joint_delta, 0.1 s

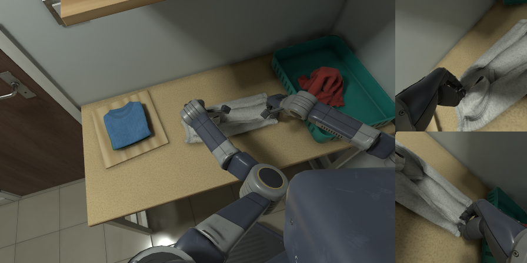R joints 57 50 -93 87 30 -59 40, 534 -226 839, -7 0 -100, 100 -1 -7, 0, tips 14 46 121, 17 59 125, 4 55 124, -12 52 121, -28 53 109. L joints -55 62 91 69 -46 -51 -34, 594 48 854, -7 1 -100, -98 17 7, 0, tips 18 -49 121, 16 -62 126, 3 -52 124, -13 -51 121, -28 -53 109. Torso joints 634. Base. Camera 111 115 1687, 46 -4 -88, -26 -96 -9

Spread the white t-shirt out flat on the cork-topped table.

R486502507480510504494500t506524487i502479491m500493496r500500500l500500500 L534498494451497509494500t502476485i504525490m501506497r500500500l500499500 B500500500
